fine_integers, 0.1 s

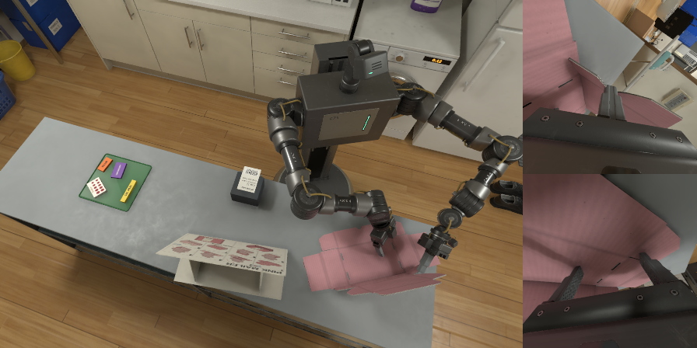R 558 100 18, 35 35 -87, -71 71 0, 101. L 682 165 81, 68 -53 -51, 63 5 78, 0. Base. Camera 840 -419 1261, -47 4 -88, 13 99 -2
55797,9966,1785,-10121,24429,2702,10093,68249,16476,8082,16581,13210,2816,0,0,0,0

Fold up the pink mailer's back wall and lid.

56055,9939,172,-10030,24665,2593,10100,67424,16557,7077,16731,13110,2460,1,8,0,2
